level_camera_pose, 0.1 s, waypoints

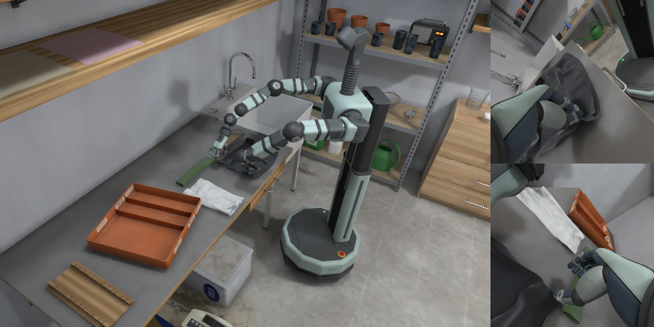R -96 1109 1453, 0 100 0, -59 0 -81, 44, tips 12 11 104, 18 67 105, 3 68 105, -10 68 102. L 63 1164 1382, 1 100 0, -34 1 -94, 0, tips 8 -37 103, 17 -38 104, 1 -45 106, -10 -37 101. Base. Camera 2039, 2 62 78, 100 -3 0
R476777613500600500441500419044t500500500i500500500m500500500r500500500 L516791596501600500466501406000t500500500i500500500m500500500r500500500 B500500500

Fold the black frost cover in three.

R472776614499600500442499419046t500499500i500501500m500501500r500501500 L516791596501600500467500406000t510467478i498518490m504512494r500502498
